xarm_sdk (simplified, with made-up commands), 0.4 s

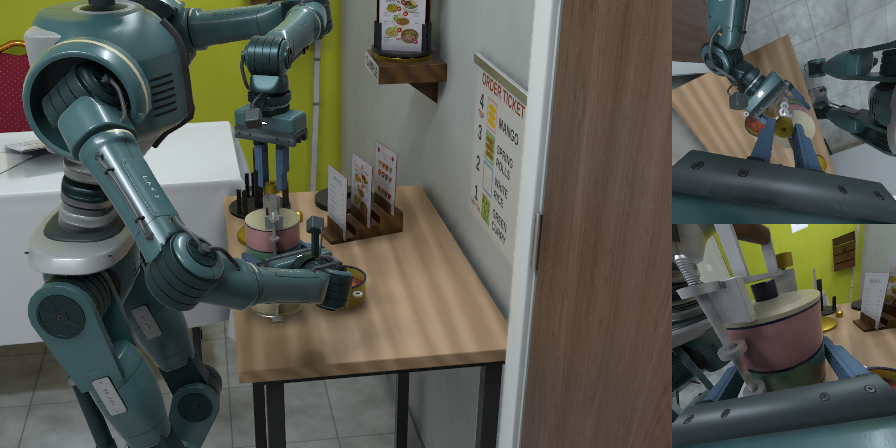R 302 -47 108, -53 84 -12, 85 53 0, 95. L 310 -103 269, 0 0 -100, -90 43 0, 24. Base. Camera 463 -1502 812, -3 91 -41, 100 3 -1
right.set_servo_cartesian([301.6, -47.1, 108.3, -179.3, -83.1, 121.4])
right.set_gripper_position(737)
left.set_servo_cartesian([310.3, -103.0, 268.6, -180.0, 0.0, -115.2])
left.set_gripper_position(189)
base.move(0.0, 0.0, 0.0)

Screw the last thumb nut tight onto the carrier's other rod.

right.set_servo_cartesian([301.4, -47.0, 108.3, -179.3, -83.1, 121.4])
right.set_gripper_position(700)
left.set_servo_cartesian([310.4, -103.1, 231.1, -180.0, 0.0, -114.6])
left.set_gripper_position(143)
